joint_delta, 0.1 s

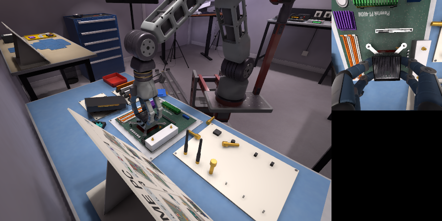R joints 52 26 95 0 58 -96, 671 -446 64, 1 -1 -100, 72 69 0, 56, tips 18 -36 146, 18 36 146, -18 36 146, -18 -36 146. Torso joints 260. Base. Camera 1159 -365 439, -81 -1 -59, -1 100 -1

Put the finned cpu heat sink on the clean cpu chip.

R500503504500494500485t500522494i500467490m500468490r500532490 B500500500
